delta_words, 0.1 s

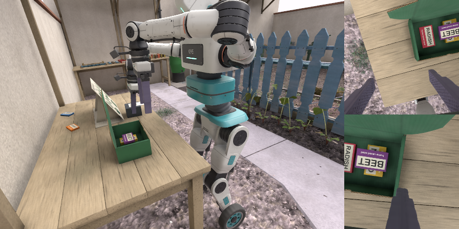R -250 367 918, -14 99 -5, -37 0 93, 0. L -123 231 636, -3 100 -1, -31 0 95, 107. Base. Camera 510, -3 40 91, 100 8 0

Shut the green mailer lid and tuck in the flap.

R left 8 down 23 near 18 tipnear 1 tipleft 1 L left 44 up 27 away 2 tipnear 1 cw 2 tipleft 1 open 3 B500500500
